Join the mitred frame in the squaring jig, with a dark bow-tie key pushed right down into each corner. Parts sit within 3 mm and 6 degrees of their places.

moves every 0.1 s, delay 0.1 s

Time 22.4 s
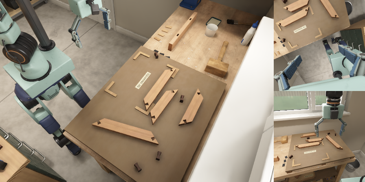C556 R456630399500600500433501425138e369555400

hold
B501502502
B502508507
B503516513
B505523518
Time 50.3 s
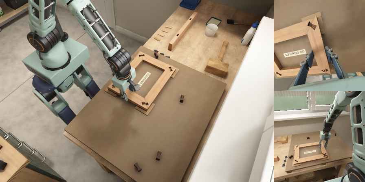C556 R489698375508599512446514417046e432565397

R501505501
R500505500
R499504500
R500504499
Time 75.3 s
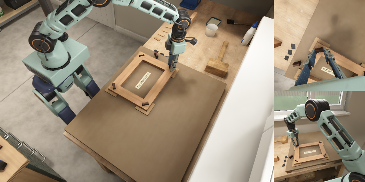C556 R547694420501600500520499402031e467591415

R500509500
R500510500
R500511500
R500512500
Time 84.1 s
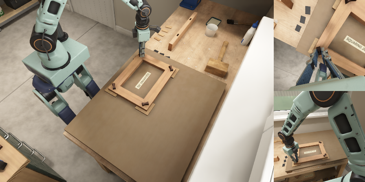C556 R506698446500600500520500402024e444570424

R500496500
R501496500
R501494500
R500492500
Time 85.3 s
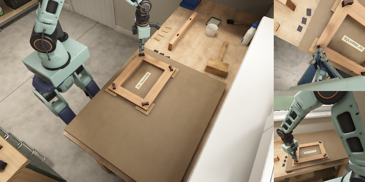C556 R506693446500600500520500402000e442568424

R500501500
R500503500
R500504500
R500505500
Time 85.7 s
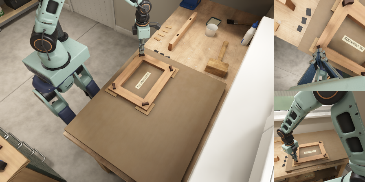C556 R506694446500600500520500402000e442569424

R500505500
R500505500
R500505500
R500505500
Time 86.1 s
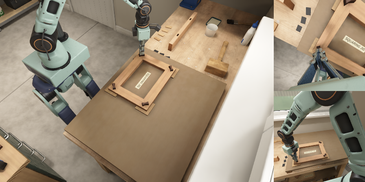C556 R506696446500600500520500402000e443570424

R500505500
R500507500
R500509500
R500511500500500501500
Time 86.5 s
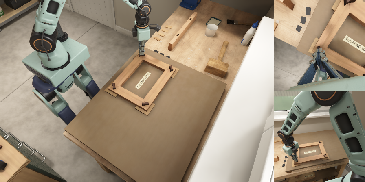C556 R506696446501600500520500402000e444570424

R500513500
hold
hold
R500504500500500501540
R499493500500500500540
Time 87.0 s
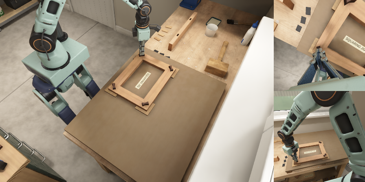C556 R506696446500600500520500402000e444570424

R496476499500500500540
R491460497500500500535
R484455495
R477459494
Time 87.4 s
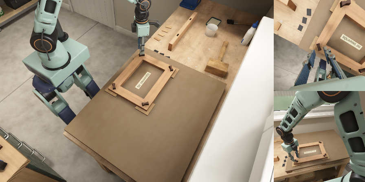C556 R504684445500600500520500402048e433564422

R476466494
R478474495
R484482496
R489489497
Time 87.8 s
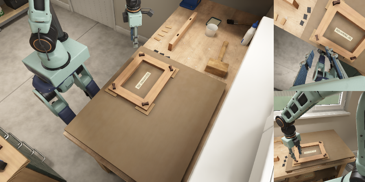C556 R494671443501600500520500402048e419558420

R495496498
hold
hold
R500500500
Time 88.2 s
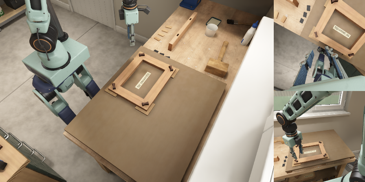C556 R492669442500600500520500402048e418558420

hold
hold
hold
hold
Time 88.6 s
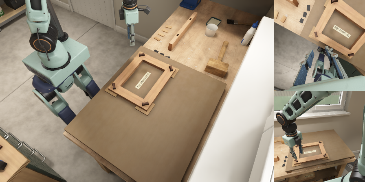C556 R492669442500600500520500402048e418558420

hold
hold
hold
hold
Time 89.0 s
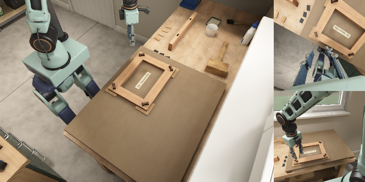C556 R492669442500600500520500402048e418558420

done
